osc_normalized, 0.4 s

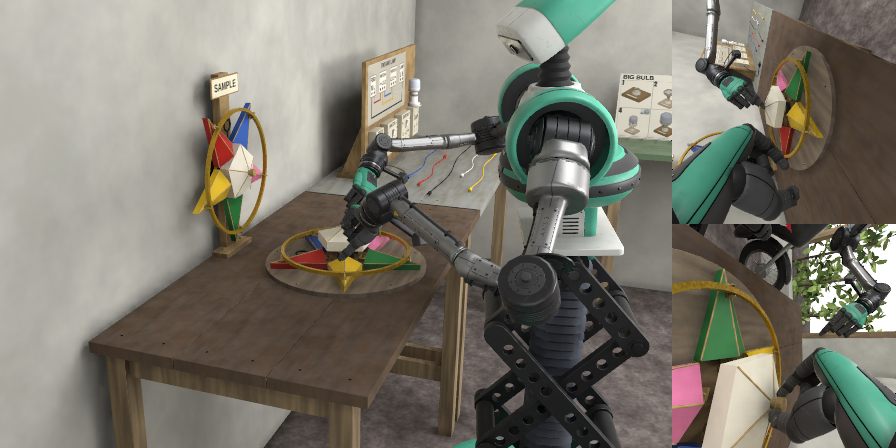R 476 -160 119, 58 27 -77, -42 91 0, 7, tips 15 29 125, 16 58 126, 7 45 63, -10 43 56, -22 42 51. L 438 124 146, 62 -8 -78, 13 99 0, 11, tips 15 -28 124, 15 -66 125, 6 -43 74, -10 -40 66, -22 -39 59. Base. Camera 215 1582 720, 16 -93 -33, -99 -17 0

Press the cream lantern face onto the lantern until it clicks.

[-0.002, -0.008, -0.058, 0.016, -0.010, 0.013, 1.00, 0.000, 0.000, 0.000, 0.000, 0.000, 0.000, 0.000, 0.000, 0.000, 0.000, 0.000, 0.000, 0.000, 0.000, 0.000, 0.000, 0.000, 0.000, 0.000, 0.000, 0.000, 0.77, 0.000, 0.000, 0.000, 0.000, 0.000, 0.000, 0.000, 0.000, 0.000, 0.000, 0.000, 0.000, 0.000, 0.000, 0.000, 0.000, 0.000, 0.000]
